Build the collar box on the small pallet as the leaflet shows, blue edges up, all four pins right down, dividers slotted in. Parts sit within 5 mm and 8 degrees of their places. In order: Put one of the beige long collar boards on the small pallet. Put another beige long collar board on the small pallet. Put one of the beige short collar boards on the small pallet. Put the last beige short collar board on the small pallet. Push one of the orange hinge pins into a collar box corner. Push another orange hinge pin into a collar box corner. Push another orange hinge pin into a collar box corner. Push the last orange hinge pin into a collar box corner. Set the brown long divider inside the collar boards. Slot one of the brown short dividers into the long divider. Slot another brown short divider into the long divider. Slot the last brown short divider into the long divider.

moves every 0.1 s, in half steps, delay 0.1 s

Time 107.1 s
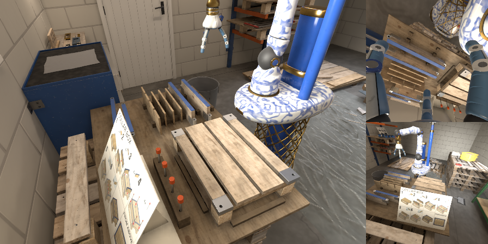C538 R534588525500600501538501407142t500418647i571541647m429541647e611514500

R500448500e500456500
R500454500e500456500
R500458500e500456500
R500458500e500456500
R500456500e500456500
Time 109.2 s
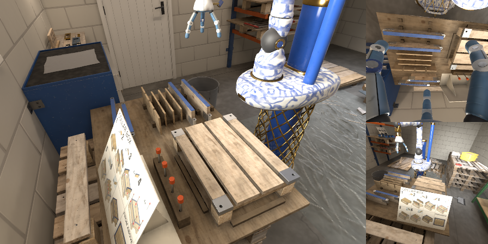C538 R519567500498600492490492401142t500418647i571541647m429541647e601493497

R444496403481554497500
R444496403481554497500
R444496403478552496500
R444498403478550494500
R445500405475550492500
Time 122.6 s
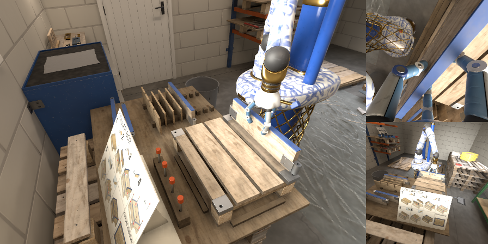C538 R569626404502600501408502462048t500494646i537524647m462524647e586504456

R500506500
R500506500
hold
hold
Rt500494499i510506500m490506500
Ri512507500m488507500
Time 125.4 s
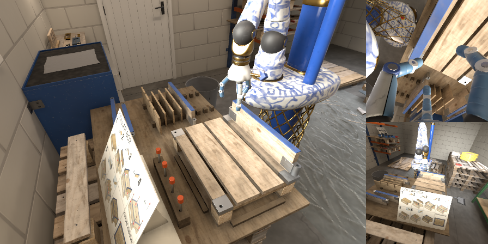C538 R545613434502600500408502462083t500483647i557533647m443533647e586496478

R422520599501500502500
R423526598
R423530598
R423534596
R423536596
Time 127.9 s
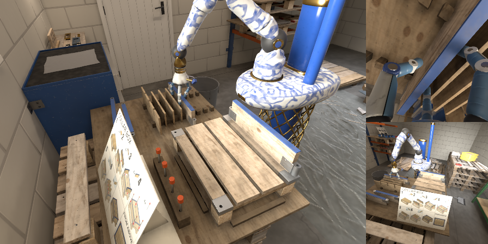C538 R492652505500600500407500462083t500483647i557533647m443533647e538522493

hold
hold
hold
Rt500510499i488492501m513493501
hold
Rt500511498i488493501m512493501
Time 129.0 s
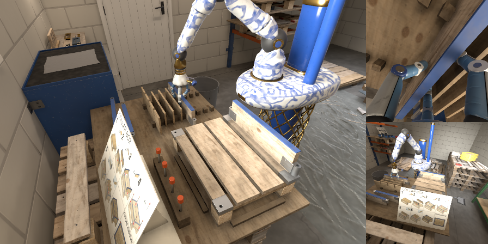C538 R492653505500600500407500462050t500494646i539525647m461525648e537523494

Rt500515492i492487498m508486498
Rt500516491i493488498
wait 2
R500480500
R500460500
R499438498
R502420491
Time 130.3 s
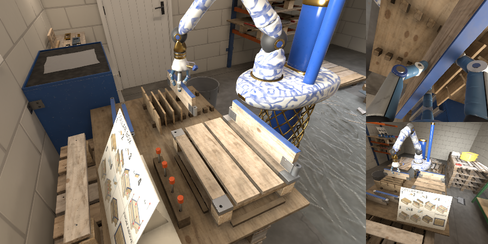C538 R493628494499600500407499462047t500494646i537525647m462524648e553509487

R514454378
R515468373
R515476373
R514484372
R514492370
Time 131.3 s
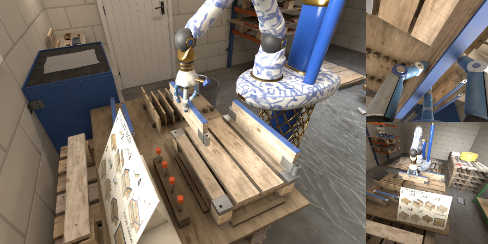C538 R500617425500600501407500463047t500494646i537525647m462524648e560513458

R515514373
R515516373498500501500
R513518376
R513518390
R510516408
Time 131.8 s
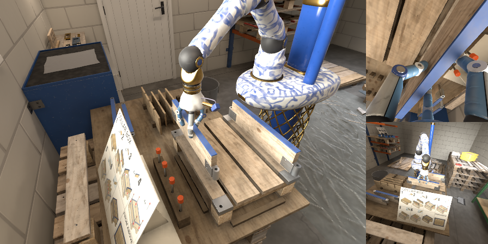C538 R504621394500600501407500463047t500494646i537525647m462524648e558525444

R507510434
R504506455
R502500479
hold
hold
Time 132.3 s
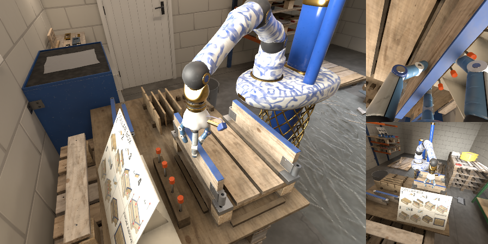C538 R505625378500600500407500463047t500494646i537525647m462524648e557537435

hold
hold
hold
R498504501
R498510501501498502500
R498510501
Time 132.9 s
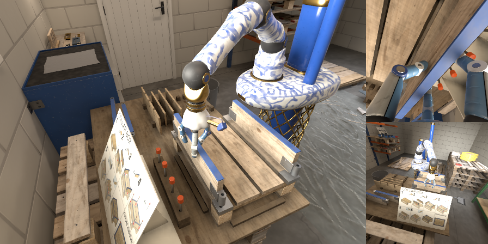C538 R505625378500600500407500463047t500494646i537525647m462524648e557537435

R500506500
R500506500
R500506500
R501502502
hold
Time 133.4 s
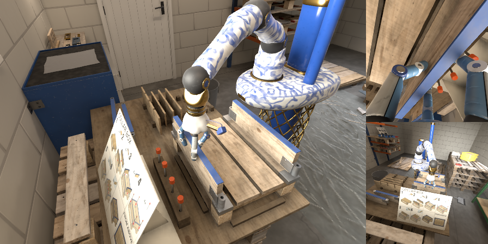C538 R505628378499600500408499462047t500494646i537525647m462524648e557538435

hold
Rt500492500i510506500m490506500
Rt500494499i512507500m488507500
Rt500494499i512507500m488507500
R500502500t500491500i513507499m487507499
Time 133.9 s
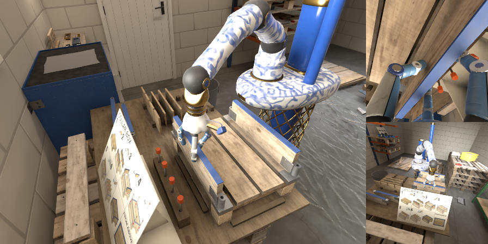C538 R505628378499600500408499462063t500489645i545529647m454529648e557538435

Rt500493502i511504499m490504499
R500502500t500496502i507502499m493502499
Ri503499500m497500499
hold
Rm500499500
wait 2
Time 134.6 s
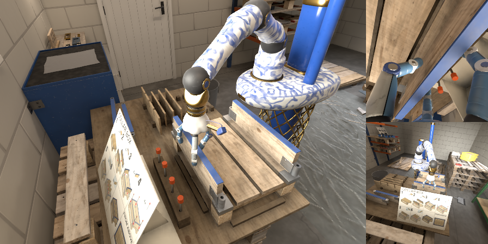C538 R505628378499600500408499462083t500483647i557533647m443533647e557538435

R500484500
R500468500
R500450500
R500444500
R500450500
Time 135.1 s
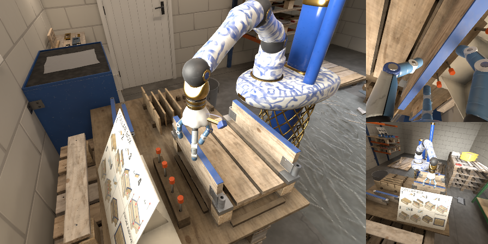C538 R505619378499600500408499462083t500483647i557533647m443533647e558535436

R500464500
R501482502
hold
hold
hold
B500497500
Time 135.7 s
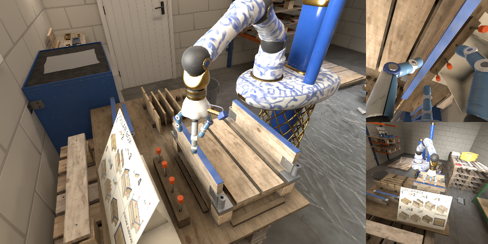C538 R505615378499600500407499462083t500483647i557533647m443533647e559533437

B501487500
B503473500
B504459499
B504449499
B505443500
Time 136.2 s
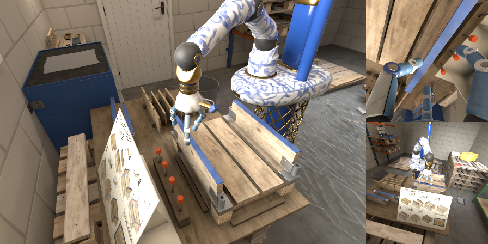C538 R498615390499600500407499462083t500483647i557533647m443533647e554533446

B506440500
B506441499
B505446499
B504455499
B503467500
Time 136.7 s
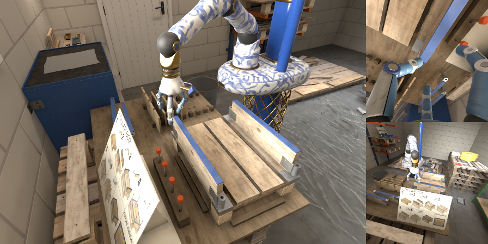C538 R484615419499600500407499462083t500483647i557533647m443533647e538533477

B501482500
hold
hold
hold
hold
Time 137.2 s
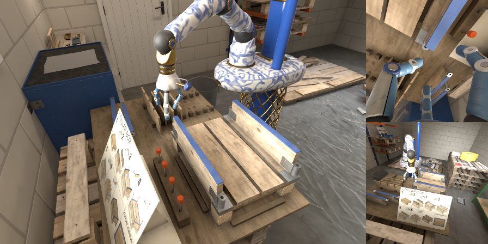C538 R482615422499600500407499462083t500483647i557533647m443533647e536533481

hold
hold
hold
hold
R486506510
R468514519499500502500
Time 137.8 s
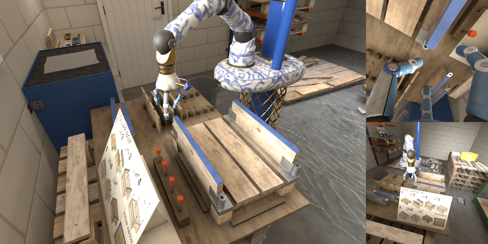C538 R482615422499600500407499462083t500483647i557533647m443533647e535534481

R447524533497500505500
R431532544496502507500
R416540555496502509500
R405544560497500511500
R399546561495500512500
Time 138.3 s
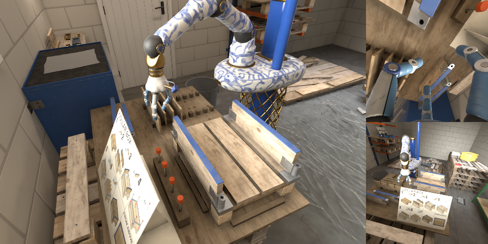C538 R464623433493600498407493463083t500483647i557533647m443533647e526538486

R399546563495502512500
R399546563494502510500
R401546561494502510500
R412540556497500511500
R428534547496500509500
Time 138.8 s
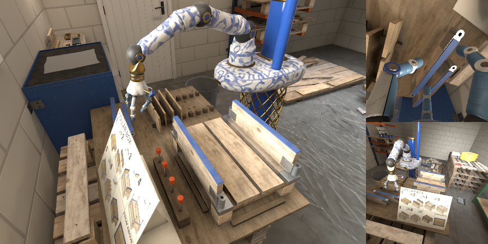C538 R440634448486599494408485464083t500483647i557533647m443533647e515547492

R447524533498500507500
R464516520497502505500
R482508509
hold
hold
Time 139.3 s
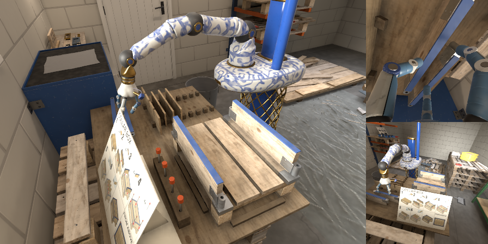C538 R428640456481598492408480465083t500483647i557533647m443533647e509556497

hold
R502514499
R502530499
R500542500
R500542500
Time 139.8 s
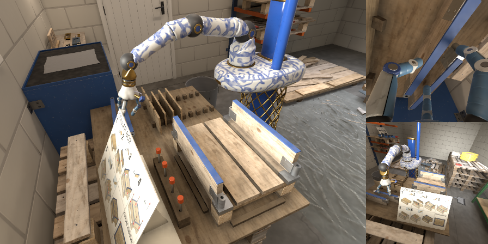C538 R428644456481598493408480465083t500483647i557533647m443533647e509557496

R500538500
R500530500
R500518500
hold
hold
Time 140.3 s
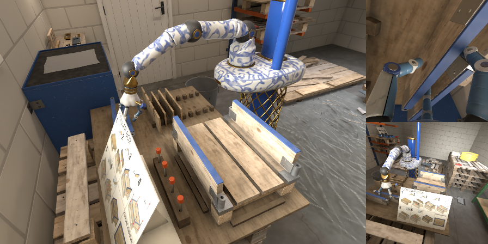C538 R428652456481598492408479465083t500483647i557533647m443533647e508563496

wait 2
Rt500511498i488493501m512493501
hold
Rt500511498i488493501m512493501
Rt500507498i488493500m512493500
Rt500508497i488493499m512493499
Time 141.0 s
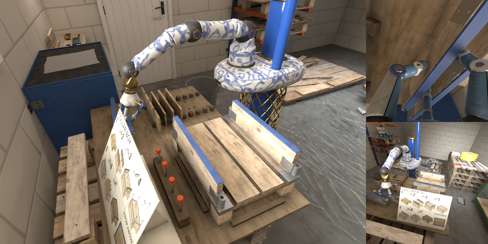C538 R428652456481598492408479465059t500493645i545526648m454527648e508563496

Rt500511496i488492499m511492499
Rt500513494i489491498m510490498
Ri491488498m509488498
Rm508487498
Ri493488499
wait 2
R500482500
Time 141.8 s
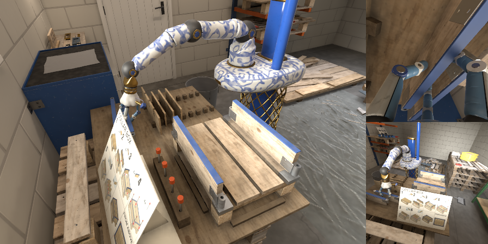C538 R428652456481598492408480465048t500494646i537525648m462525647e508563496

R500464500
R500450500
R502448499
R508452498500496500500
R518458497500490500500
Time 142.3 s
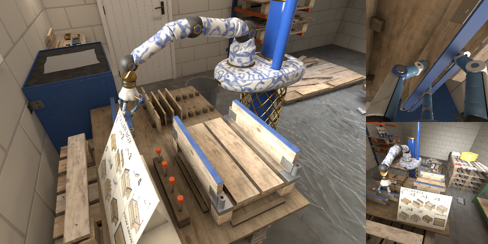C538 R428642456481598492409479465048t500493647i537524648m462523647e509555496

R536452494501482498500
R552438492501474498500
R571428486501464498500
R587426484501456498500
R595434482501450498500
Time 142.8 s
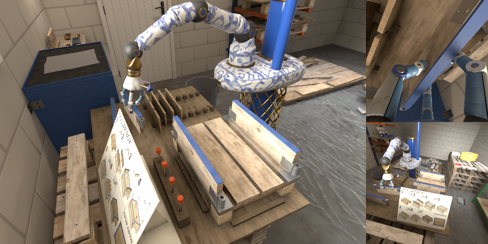C538 R438630454483598489417480448048t500493647i537524648m462523647e515540498

R597442481503450497500
R597452481503450497500
R596460480503450497500
R597466481503448497500
R597470481503448497500
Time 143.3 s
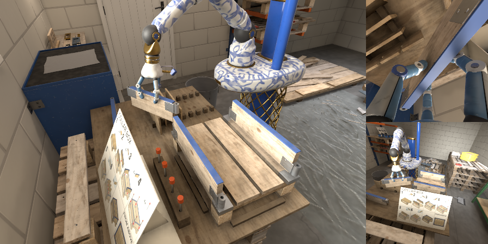C538 R466615448491599486451483414048t500493647i537524648m462523647e530518504

R597476481503450497500
R596482480503450497500
R596486480503450497500
R594490480502450499500
R595494482502450499500
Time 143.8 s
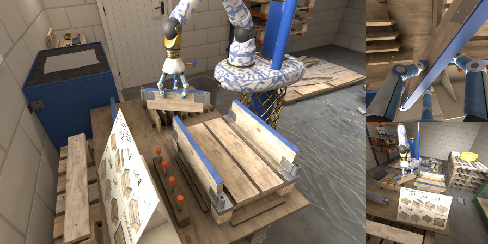C538 R491611443499599486494486401048t500493647i537524648m462523647e539510507

R593498483504452499500
R583500483504458499500
R569502487502464499500
R549502490500474500500
R532502495499482498500
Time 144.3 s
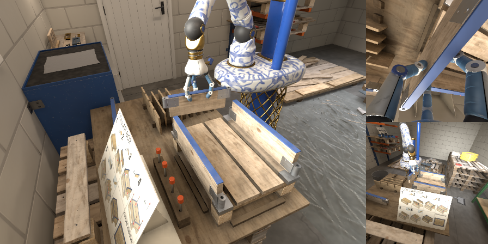C538 R513611438503599489532488406048t500493647i537524648m462523647e544507507

R516500498
hold
R500498500500500500500
hold
R500498500
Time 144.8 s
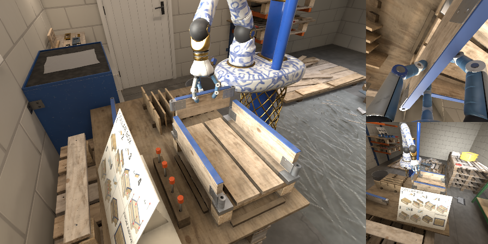C538 R516612438504599489537488408048t500493647i537524648m462523647e544507507

R503502495
R504506491501498498500
R503510489
R502512491
R503520495
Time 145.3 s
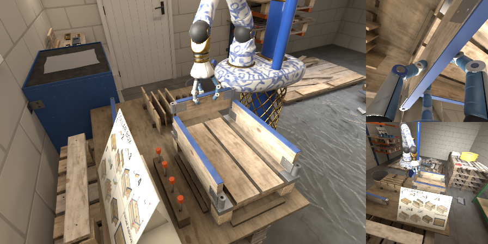C538 R516614436505599490538489408048t500493647i537524648m462523647e543509504

R502530499
R500536500
R501536502
R501530502
R501524502
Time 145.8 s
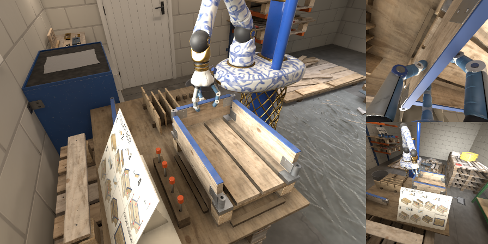C538 R516622435505599490538489408048t500493647i537524648m462523647e540512502

R500516500
R500512500
hold
hold
Rt500498498i510506500m490506500
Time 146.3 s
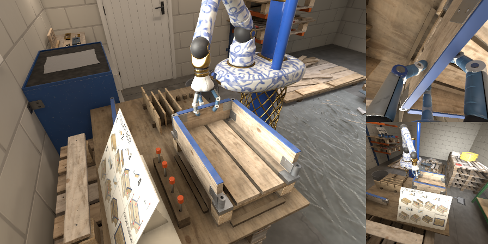C538 R516627435505599490538489408048t500493647i537524648m462523647e539514500

Rt500494499i512507500m488507500
Rt500494499i512507500m488507500
R500502500t500494499i513507499m488507499
Rt500492500i511505499m490505499
Rt500490501i508502499m493503499
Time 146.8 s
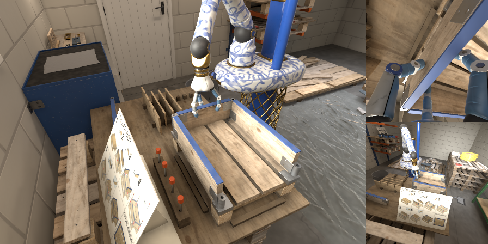C538 R516627436505599490538488408071t500487645i549531648m450531647e539514500

Rt500489502i503500499
Rm499499500
hold
hold
R500482500
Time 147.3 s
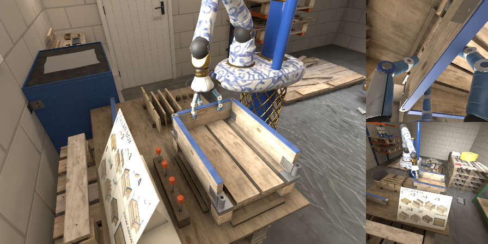C538 R516627435505599490538489408088t500474647i556533647m443533647e539514500

R500466500
R502458499
R498460501500502500500
R485468504498508499500
R466478512498514499500
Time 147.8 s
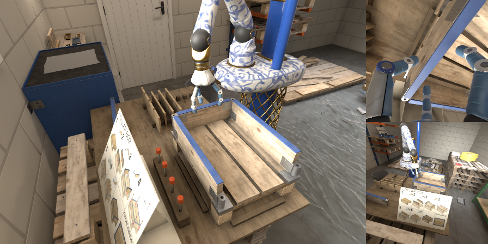C538 R516618435505599489537488408089t500474647i556533647m443533647e541510504

R441482520496524499500
R423482528493534498500
R406486534491544498500
R392494538491548498500
R388502539490550501500
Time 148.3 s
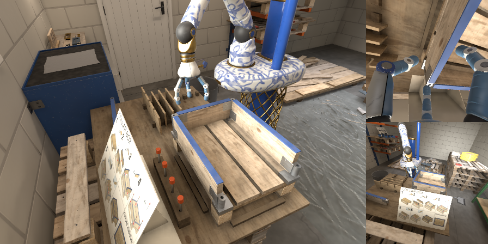C538 R497614442502598483508482402089t500474647i556533647m443532647e536511509

R388510539490550503500
R390516539490550503500
R388522539488550503500
R388528539489550505500
R388530539491550507500
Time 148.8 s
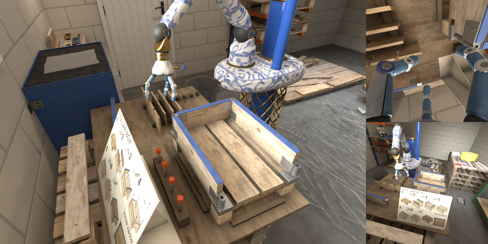C538 R467618453492596475465473410089t500474647i556533647m443532647e526517512

R390536539492550508500
R390540539492550508500
R390544539492550508500
R392548536493550510500
R393550534493550510500
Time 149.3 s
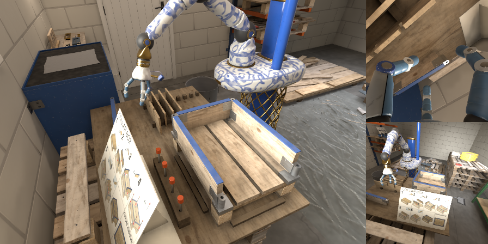C538 R441627462477594475434466433089t500474647i556533647m443532647e517527511

R397552533494546510500
R411550529497540511500
R426544525499534511500
R447532517498526509500
R465522510497516505500
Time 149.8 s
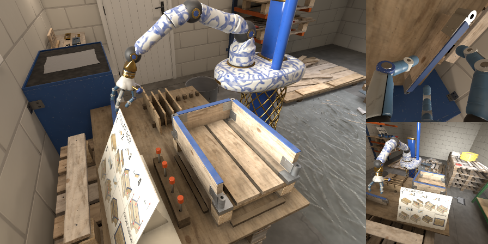C538 R415640471462591484416459465089t500474647i556533647m443532647e508546506

R484510502499508504500
hold
R501500498
R500500500500500500500
hold
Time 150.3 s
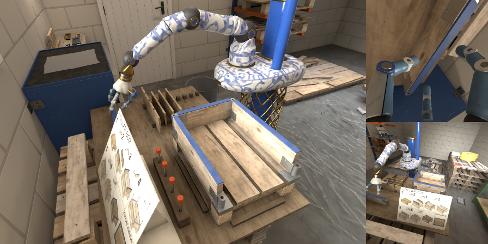C538 R411642472458590486415456472089t500474647i556533647m443532647e507551504

hold
R494514500
R487528497
R482540497
R482540495
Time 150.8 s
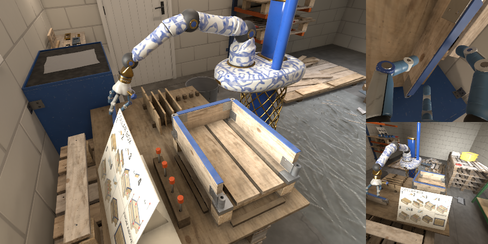C538 R409646472459590486415456472089t500474647i556533647m443532647e505558504

R484536494
R486530496
R491516496
hold
hold
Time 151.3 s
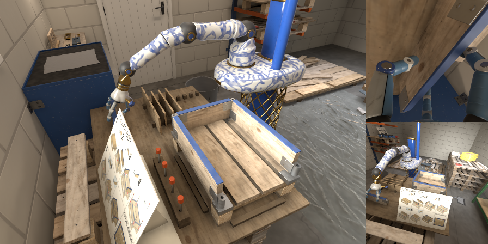C538 R405654471459590486415456472089t500474647i556533647m443532647e503567504

hold
R500500500t500508501i488492501m513493501
hold
Rt500509501i488493501m513493501
Rt500512498i488493500m512493500
Rt500513497i488493499m512493499
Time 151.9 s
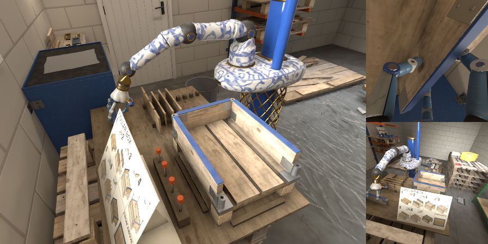C538 R405654471458590486415456472065t500481649i544526648m456526648e503567504

Rt500514496i488493499m512492499
Rt500514495i489492498m511491498
Ri490491498m510490498
Ri490489497m510489497
Rt500510496i491488497m509489497
